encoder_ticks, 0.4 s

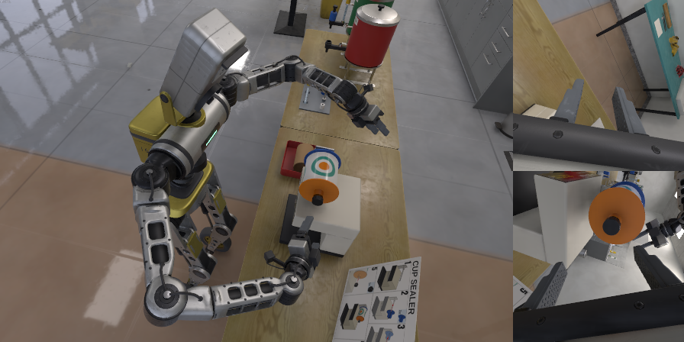R joints 82 56 -97 91 -13 46 148, 487 -106 331, 9 96 -26, -43 27 86, 90. L joints 88 58 -74 99 -128 73 101, 604 322 423, 76 14 -64, 59 -57 57, 40. Torso joints 463. Base. Camera 449 -582 1134, -19 61 -77, 93 36 5
2982,2681,943,3089,1903,2576,3736,90,3055,2705,1208,3177,597,2876,3196,40,463,0,0,2048

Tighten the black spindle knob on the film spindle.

3103,2816,894,3236,1596,2440,3624,90,3055,2705,1208,3177,597,2876,3196,40,463,0,0,2048
